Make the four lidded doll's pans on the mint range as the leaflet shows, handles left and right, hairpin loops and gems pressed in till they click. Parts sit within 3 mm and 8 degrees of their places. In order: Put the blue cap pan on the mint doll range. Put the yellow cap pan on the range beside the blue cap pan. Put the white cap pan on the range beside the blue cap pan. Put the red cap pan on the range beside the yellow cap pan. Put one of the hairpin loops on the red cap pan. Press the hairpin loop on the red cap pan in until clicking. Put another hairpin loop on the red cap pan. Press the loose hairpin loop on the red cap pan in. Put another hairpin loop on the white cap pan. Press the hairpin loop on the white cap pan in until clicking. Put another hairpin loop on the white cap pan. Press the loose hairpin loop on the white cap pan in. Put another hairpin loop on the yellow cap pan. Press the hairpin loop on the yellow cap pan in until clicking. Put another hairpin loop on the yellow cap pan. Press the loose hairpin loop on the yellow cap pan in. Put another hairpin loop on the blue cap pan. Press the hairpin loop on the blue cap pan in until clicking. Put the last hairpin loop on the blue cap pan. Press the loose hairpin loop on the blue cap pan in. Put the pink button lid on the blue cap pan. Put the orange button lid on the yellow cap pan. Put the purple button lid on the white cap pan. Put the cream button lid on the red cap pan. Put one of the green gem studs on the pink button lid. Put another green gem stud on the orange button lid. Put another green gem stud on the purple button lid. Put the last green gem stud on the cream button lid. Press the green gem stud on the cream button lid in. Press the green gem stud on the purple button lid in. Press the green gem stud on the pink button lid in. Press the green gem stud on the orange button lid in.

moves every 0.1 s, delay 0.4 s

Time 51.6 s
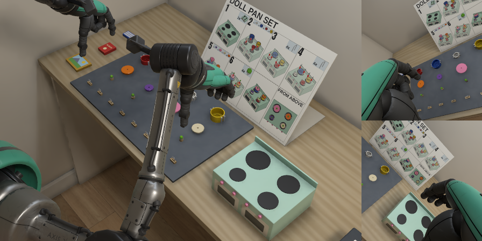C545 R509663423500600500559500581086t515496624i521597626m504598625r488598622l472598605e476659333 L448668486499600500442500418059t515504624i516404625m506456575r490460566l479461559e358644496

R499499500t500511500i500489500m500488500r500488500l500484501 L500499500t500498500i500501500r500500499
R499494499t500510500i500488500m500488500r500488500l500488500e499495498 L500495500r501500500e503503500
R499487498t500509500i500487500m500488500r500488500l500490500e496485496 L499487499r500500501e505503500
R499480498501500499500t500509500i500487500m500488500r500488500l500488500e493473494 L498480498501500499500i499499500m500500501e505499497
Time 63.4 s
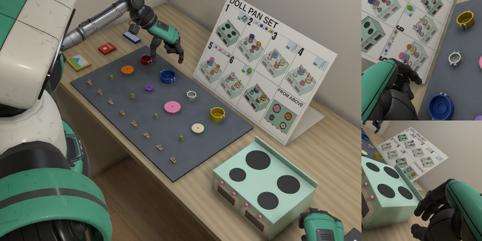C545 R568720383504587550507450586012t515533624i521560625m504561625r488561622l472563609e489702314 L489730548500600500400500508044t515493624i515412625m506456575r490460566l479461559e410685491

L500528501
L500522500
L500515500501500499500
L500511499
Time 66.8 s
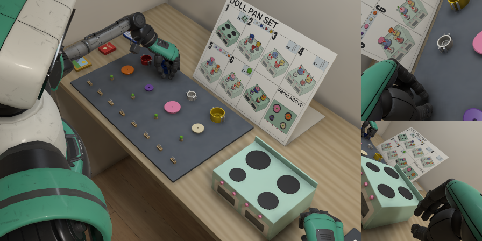C545 R568720383504587550507450586012t515533624i521560625m504561625r488561622l472563609e489702314 L489748549501600500400501508000t515466624i516445626m506456575r490460566l479461559e415688489

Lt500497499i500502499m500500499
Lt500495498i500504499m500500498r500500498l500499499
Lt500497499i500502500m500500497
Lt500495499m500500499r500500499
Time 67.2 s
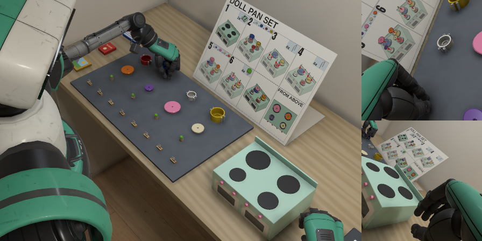C545 R568720383504587550507450586012t515533624i521560625m504561625r488561622l472563609e489702314 L489748549501600500400501508000t515462625i517449625m506456575r490460566l479461559e415688489

L500499500t501494499i501504499m500500499
L500494500t500503500i499494501m500501500
L500488501500501500500t500520501i499481503m500500501r500500501l500501501
L499481505500502500500t500526501i498470501m500500502r500500502
L498478512500502500500t500528499i499471499
L497485521500502500500i499480497
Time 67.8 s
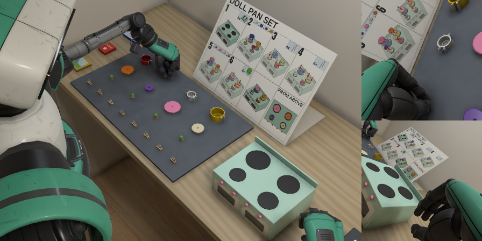C545 R568720383504587550507450586012t515533624i521560625m504561625r488561622l472563609e489702314 L489747549501600500400501508000t515461625i517449626m506456572r490460564l479460558e414688489

L496494527500503500500i500490498
L496499523
L497499516500501501500
L498500508
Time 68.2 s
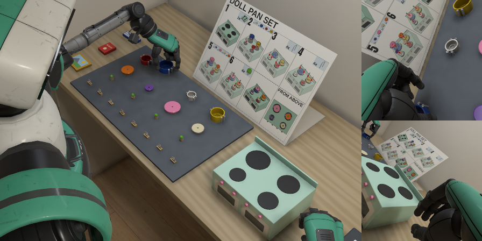C545 R568720383504587550507450586012t515533624i521560625m504561625r488561622l472563609e489702314 L488739554501600500401500511039t515490625i515417626m506456574r490460566l478461559e417684492

hold
L500500500
hold
hold
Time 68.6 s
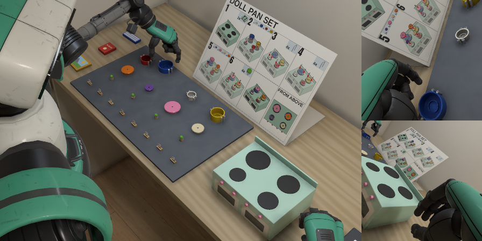C545 R568720383504587550507450586012t515533624i521560625m504561625r488561622l472563609e489702314 L487739562500600499401500513044t515494624i515413625m506456574r490460566l478461559e424678496

L500501500502501499500
L500503500504501499500
L500506500506501499500
L500508501507501499500
L500511501505501499500
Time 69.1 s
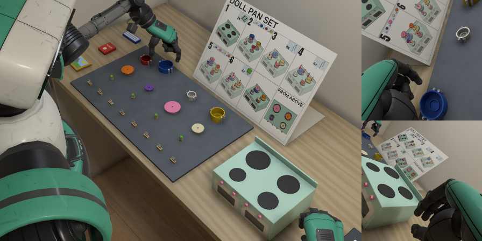C545 R568720383504587550507450586012t515533624i521560625m504561625r488561622l472563609e489702314 L487739562500600500401500513044t515494624i515413625m506456574r490460566l478461559e425677496

L500514500503500500500
L500513500
L500511499
hold
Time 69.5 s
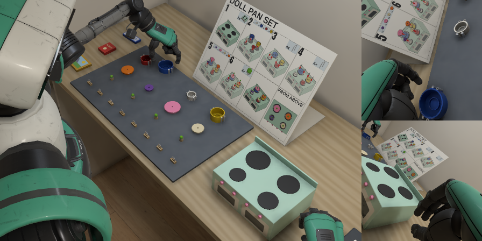C545 R568720383504587550507450586012t515533624i521560625m504561625r488561622l472563609e489702314 L487742562502600508401500515044t515494624i515413625m506456574r490460566l478461559e422681494

hold
hold
Lt500496500i500504500
L500500500t500494500i500506500
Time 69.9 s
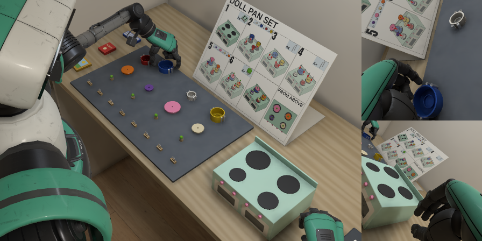C545 R568720383504587550507450586012t515533624i521560625m504561625r488561622l472563609e489702314 L487748562502599510401500515044t515494624i515413625m506456574r490460566l478461559e423682493

Li500506500
L500500500t500495500i500506500
Li500505500
Lt500497500i500505500
Lt500501500i500501500
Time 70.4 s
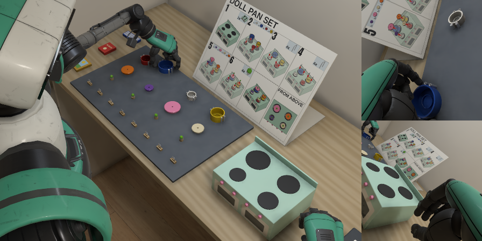C545 R568720383504587550507450586012t515533624i521560625m504561625r488561622l472563609e489702314 L487748562502599511401500515038t515490624i515417625m506456574r490460566l478461559e423682493

Lt500497500i500503500r500500499
Lt501492499i501507499m500500497r500500497l501499498
Lt501491499i501508499
Lt501491499i501509499m500500497r500500497l501499497
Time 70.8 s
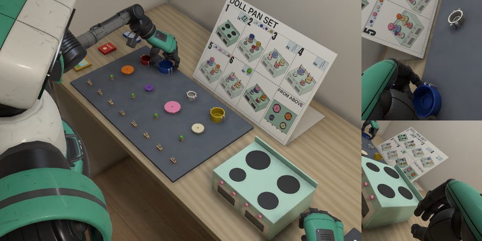C545 R568720383504587550507450586012t515533624i521560625m504561625r488561622l472563609e489702314 L487748562502599511401500515033t515487624i515422625m506456574r490460566l478461559e423682493

Lm500500497r500500497
Lm500500497r500500497l500500498
Lm500500497r500500497l500500498
Lm500500497r500500497l500500498
L500498500
L500492500m500500497r500499497l500499498
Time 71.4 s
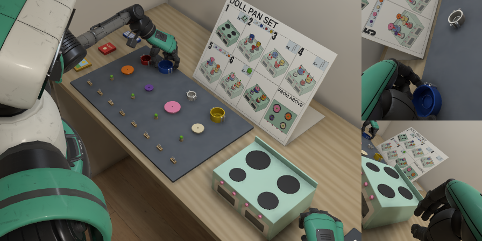C545 R568720383504587550507450586012t515533624i521560625m504561625r488561622l472563609e489702314 L487748562502599511401500515031t515485624i516423625m506456570r490460562l479460556e423682493

L500485499
L504477491m500500497l500499498
L511473481500499499500
L517479469m500499498r499499499l500499499
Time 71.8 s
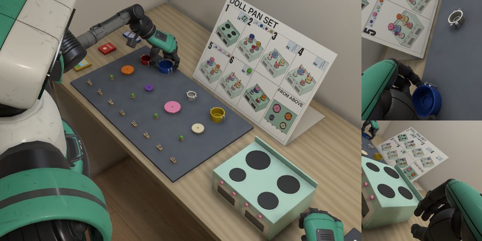C545 R568720383504587550507450586012t515533624i521560625m504561625r488561622l472563609e489702314 L487747562502599511401500515031t515485624i516423625m506456567r490460559l479460554e423682493

L522487460499499500500
L525491454499499500500
R500500500 L527491452499499499500r500498499
L527491451499499499500
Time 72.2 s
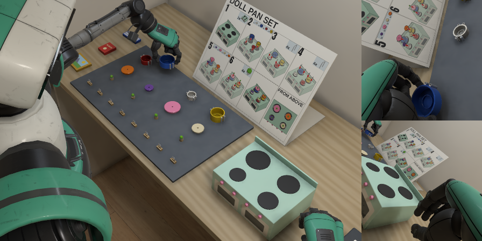C545 R568720383504587550507450586012t515533624i521560625m504561625r488561622l472563609e489702314 L490737557502599511401500514031t515486624i516423625m506456563r490459557l478459552e414685491

L527491451
L527491451499499500500
L527490451
L527490451500499500500
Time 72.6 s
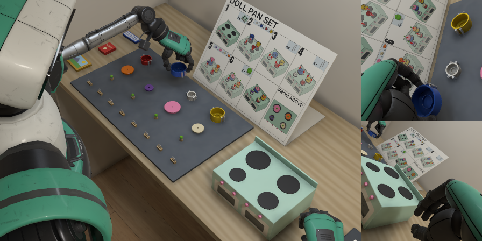C545 R568720383504587550507450586012t515533624i521560625m504561625r488561622l472563609e489702314 L500734540501599511401500512031t515485624i516423625m506455562r490458556l478458551e410689488

L527491451
L527491451
L527491450499499499500
L527491450
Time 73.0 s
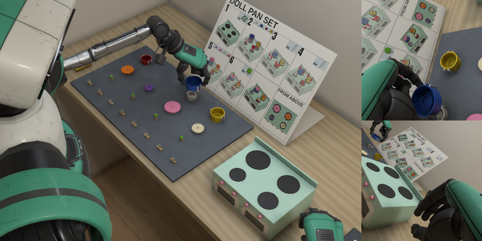C545 R568720383504587550507450586012t515533624i521560625m504561625r488561622l472563609e489702314 L511730518501599511401500511031t515485624i516423625m506455562r490457556l478458551e411693484

L527491451
L527490451500499500500
L526490451
L527492450500499500500
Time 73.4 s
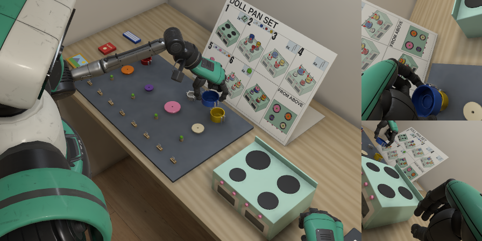C545 R568720383504587550507450586012t515533624i521560625m504561625r488561622l472563609e489702314 L523727497501599511400500509031t515485624i516423625m506455562r490457556l478458551e418697480

L527494450
L526495451
L525497453500499500500
L521501460
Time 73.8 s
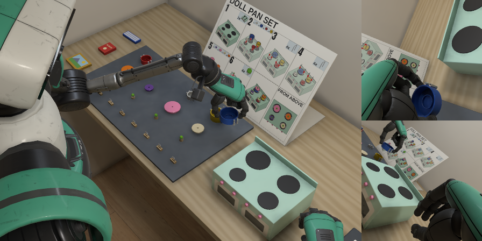C545 R568720383504587550507450586012t515533624i521560625m504561625r488561622l472563609e489702314 L534723476501599511400500507031t515485624i516423625m506455562r490457556l478458551e430700473

L516504469
L510509481
L504512492
L500509498
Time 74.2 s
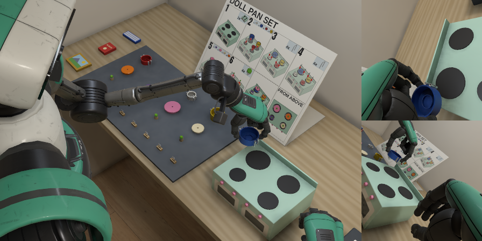C545 R568720383504587550507450586012t515533624i521560625m504561625r488561622l472563609e489702314 L546721455500599511400500506031t515485624i516423625m506455562r490457556l478458551e443701464

hold
L500500500
hold
L500500500500499500500
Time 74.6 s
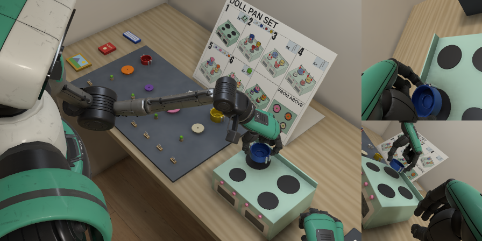C545 R568721383504587550507450586012t515533624i521560625m504561625r488561622l472563609e489702314 L551725446500599511400500505031t515485624i516423625m506455562r490457556l478458551e447701459

L500503501
L500506502500499500500
L500508504501498500500
L500508504
L500507502
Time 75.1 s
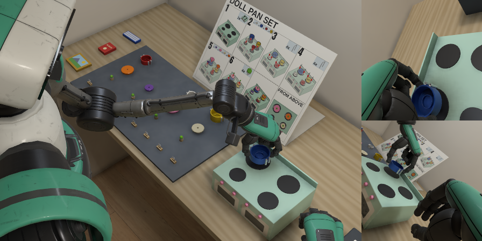C545 R568720383504587550507450586012t515533624i521560625m504561625r488561622l472563609e489702314 L551726446501599511400500505031t515485624i516423625m506455562r490457556l478458551e447701459

L500505501t500493500i500506500
L499503500t500498500i500502500
Lt500501500i500499500
Lt500502500
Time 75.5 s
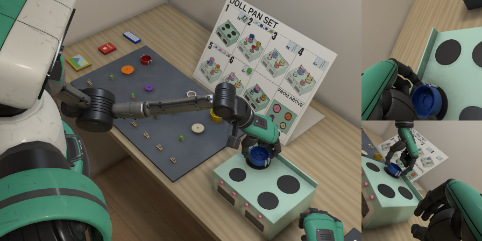C545 R568720383504587550507450586012t515533624i521560625m504561625r488561622l472563609e489702314 L551729447500599511400500503031t515485624i516423625m506455562r490457556l478458551e446702458

Lt500502500i500499500
Lt500503500i500498500
Lt500504500i500495500m500501502r500501501l500501501
Lt500503500i500495500m500501506r500501502l500500503
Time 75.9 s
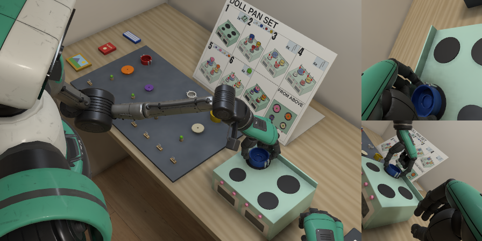C545 R568720383504587550507450586012t515533624i521560625m504561625r488561622l472563609e489702314 L551730447500599512400500503033t515486624i515422625m506455562r490457556l478458551e446702458

Lm500500507r500502506l500501504
Lm500500506r500501504l501503504
Lm500500506r500501507l501502505
Lr500501505
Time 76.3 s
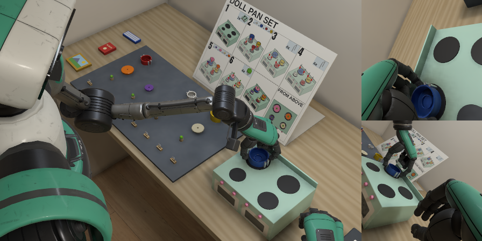C545 R568720383504587550507450586012t515533624i521560625m504561625r488561622l472563609e489702314 L551730447500599512400500503038t515490624i515418625m506456563r490457556l478459552e446702458

Lm500500503r500501503
Lr500500502l500500501
Lr500500501
L500499500
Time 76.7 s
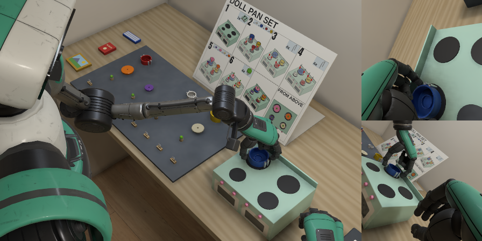C545 R568720383504587550507450586012t515533624i521560625m504561625r488561622l472563609e489702314 L551730447500599512400500503040t515491624i515416625m506456572r490459563l478461557e446702458

L500494500l501500501
L500487501
L499481503499499500500
L497478507i500501500
L494485516499499501500t500499500
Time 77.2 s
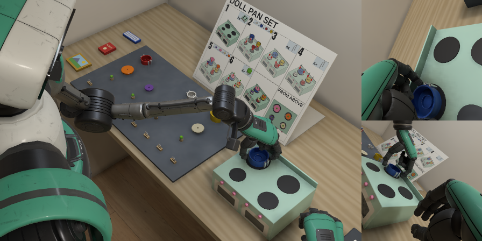C545 R568720383504587550507450586012t515533624i521560625m504561625r488561622l472563609e489702314 L551730447500599512400500503040t515491624i515416625m506456574r490460566l478461559e446702458

L490493526499499501500
L485499536498499500500
L482502543497499500500t500499500
L481506546497498500500
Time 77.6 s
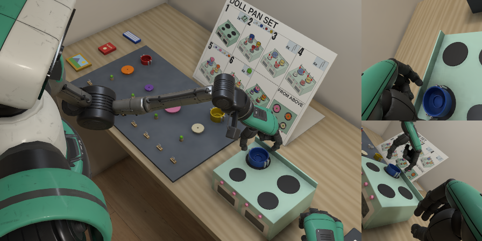C545 R568720383504587550507450586012t515533624i521560625m504561625r488561622l472563609e489702314 L549722451500599510400500502040t515491624i515417625m506456574r490460566l479461560e447701461

L481511546498498500500
L481516545498498500500
L482519544498498500500
L482520543498498500500
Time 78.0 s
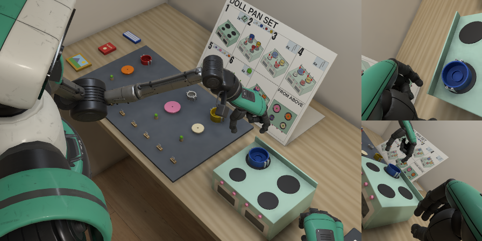C545 R568720383504587550507450586012t515533624i521560625m504561625r488561622l472563609e489702314 L542722468500600507400500500039t515490624i515417625m506456574r490460566l479461560e438700468

L482520542498498500500
L483519540498499500500
L485517535498499500500
L489512525
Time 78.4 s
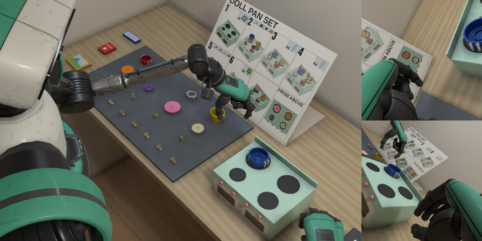C545 R568720383504587550507450586012t515533624i521560625m504561625r488561622l472563609e489702314 L536729484500600504400500498038t515490624i515417625m506456574r490460566l479461560e431700473

L493508515499499500500
L497503507
hold
hold
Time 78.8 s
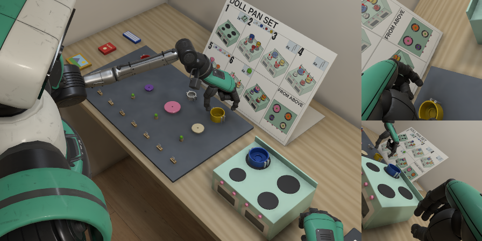C545 R568720383504587550507450586012t515533624i521560625m504561625r488561622l472563609e489702314 L529737500500600501400500496038t515490624i515417625m506456574r490460566l479461560e425698477

hold
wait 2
L501499499
hold
hold
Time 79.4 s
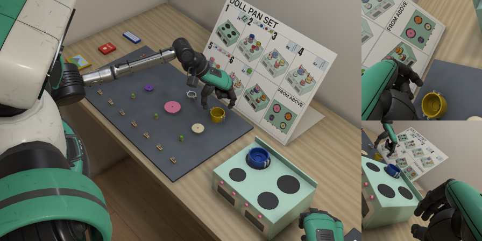C545 R568720383504587550507450586012t515533624i521560625m504561625r488561622l472563609e489702314 L528738503500600500400500495038t515490624i515417625m506456574r490460566l479461560e424698478

hold
L499506502
L498513504
L499516503
L499517501
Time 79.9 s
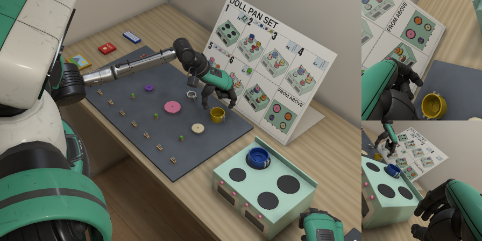C545 R568720383504587550507450586012t515533624i521560625m504561625r488561622l472563609e489702314 L528738503500600500400500495038t515490624i515417625m506456574r490460566l479461560e424698478

L500515500
L500512500
L500506500
hold
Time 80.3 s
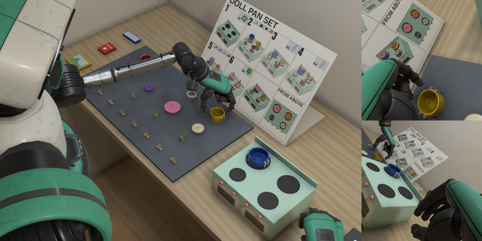C545 R568720383504587550507450586012t515533624i521560625m504561625r488561622l472563609e489702314 L528744504500600500400500495038t515490624i515417625m506456574r490460566l479461560e424699477

hold
Lt500498500i500503500
Lt500495500i500505500
Li500505500
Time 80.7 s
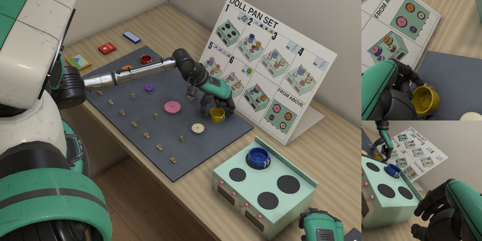C545 R568720383504587550507450586012t515533624i521560625m504561625r488561622l472563609e489702314 L528748504500600500400500495038t515490624i515417625m506456574r490460566l479461560e425699476

Lt500496500i500505500
Lt500496500i500505500
Li500505500
Lt500496500i499505500
Lt500496500i499505500
Lt500499500i500502500
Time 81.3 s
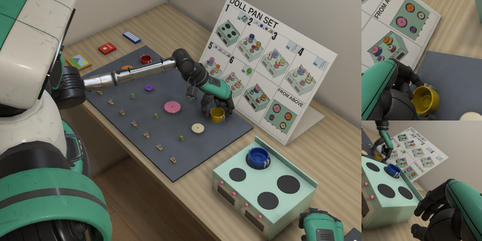C545 R568720383504587550507450586012t515533624i521560625m504561625r488561622l472563609e489702314 L528748504500600500400500495030t515485624i515423625m506456574r490460566l479461560e425699476

Lt500495499i501506499m500500499r500500499l500500499
Lt501492499i502509498m500500497r500500497l500500497
Li501508498l501500497
Lt501490499i501509499m500500497r500500497
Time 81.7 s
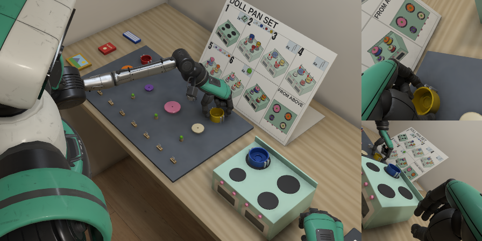C545 R568720383504587550507450586012t515533624i521560625m504561625r488561622l472563609e489702314 L528748504500600500400500495026t515483624i515427626m506456574r490460566l479461560e425699476

Lm500500497r500500497l501499497
Lm500500497
L500499500m500500497r500500497
L500493500m500500497r500500497l500500498
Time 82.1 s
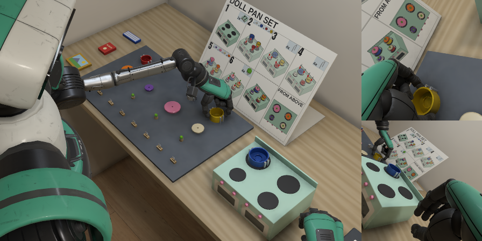C545 R568720383504587550507450586012t515533624i521560625m504561625r488561622l472563609e489702314 L528748504500600500400500495025t515482624i516428625m506456571r490460563l479461557e425699476

L501486499
L504476493m500500497r500499497l500500498e502500500
L508469485
L514470473
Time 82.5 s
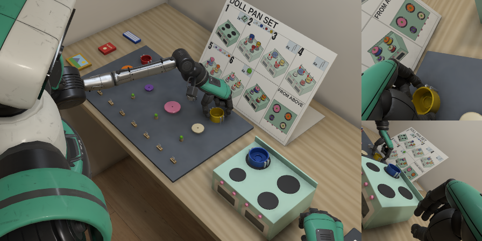C545 R568720383504587550507450586012t515533624i521560625m504561625r488561622l472563609e489702314 L528748504500600500400500495025t515481624i515428626m506456568r490460561l479460555e425699476

L519475464m500499498r499499499l500499499
L521477459500501500500
L522477458
L523479456r500498499l500499499
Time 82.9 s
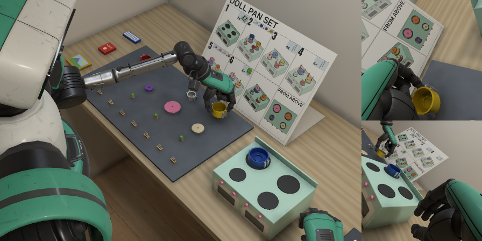C545 R568720383504587550507450586012t515533624i521560625m504561625r488561622l472563609e489702314 L530737499500600500400500495025t515481624i515428626m506456564r490459557l479460552e427699476

L523481455
L524485454
L524489454
L524494453
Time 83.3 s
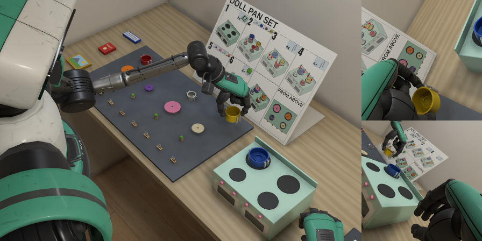C545 R568720383504587550507450586012t515533624i521560625m504561625r488561622l472563609e489702314 L538728484500600500400500496025t515481624i515428626m506455562r490458557l478459551e433700473

L524496453
L524498452e524491487
L524499452e525484498
L523499455e526480502
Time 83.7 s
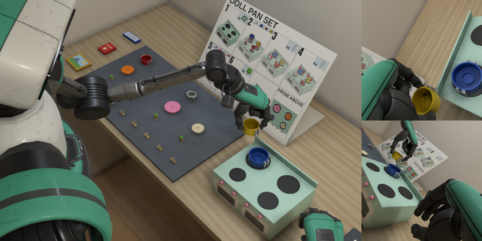C545 R568720383504587550507450586012t515533624i521560625m504561625r488561622l472563609e489702314 L548722464500600500400500496025t515481624i515428626m506455562r490457556l478458551e444699466

L521501458e525481499
L518507465e520487492
L513513474
L507516485
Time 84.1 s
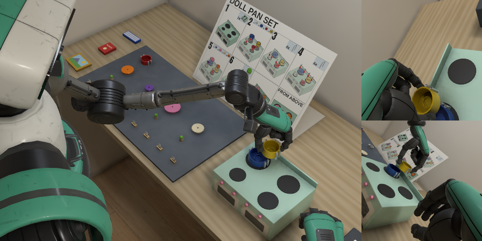C545 R568720383504587550507450586012t515533624i521560625m504561625r488561622l472563609e489702314 L559721444500600501400500495025t515481624i515428626m506455562r490457556l478458551e455695460

L502514494
L500509500
hold
hold
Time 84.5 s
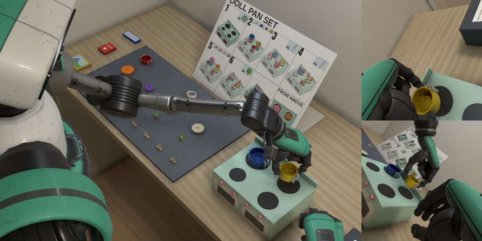C545 R568721383504587550507450586012t515533624i521560625m504561625r488561622l472563609e489702314 L567724429500600501400500495025t515481624i515428626m506455562r490457556l478458551e464690457

hold
L500501500500499499500
L500503501
L500504501
